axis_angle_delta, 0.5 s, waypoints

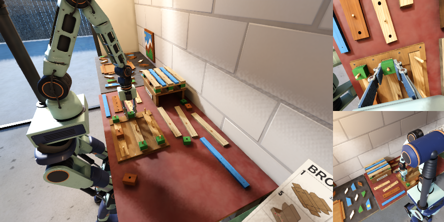R 323 57 40, 0 0 -100, 100 0 0, 34. Base. Camera 222 -754 630, 31 75 -59, 92 -39 -1

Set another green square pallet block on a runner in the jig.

position: 0.2 -0.1 -0.3; rotation: -1.00 0.02 -0.02 0.6; gripper: 4.9
base: 0.0 0.0 0.0
